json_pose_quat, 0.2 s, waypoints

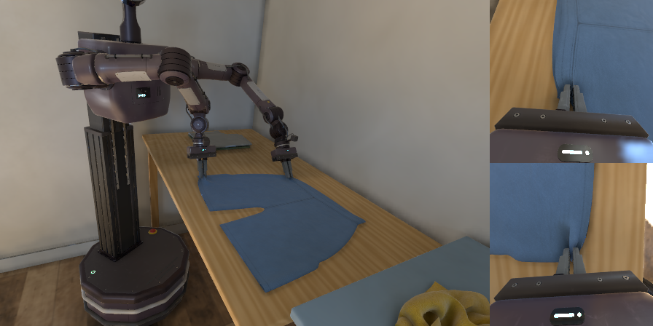R 326 90 16, 21 -15 -97, -57 -82 0, 6. L 626 318 18, 49 -32 -81, -56 -83 0, 5. Base. Camera 936 -776 528, -40 83 -39, 88 47 9
{"right": {"position": [0.326, 0.090, 0.016], "rotation": [0.041, 0.946, -0.295, 0.125], "gripper": 0.006}, "left": {"position": [0.626, 0.318, 0.018], "rotation": [0.088, 0.910, -0.280, 0.295], "gripper": 0.005}, "base": [0.000, 0.000, 0.000]}

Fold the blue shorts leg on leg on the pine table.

{"right": {"position": [0.327, 0.090, 0.019], "rotation": [0.039, 0.947, -0.295, 0.122], "gripper": 0.007}, "left": {"position": [0.624, 0.317, 0.015], "rotation": [0.087, 0.913, -0.280, 0.284], "gripper": 0.007}}
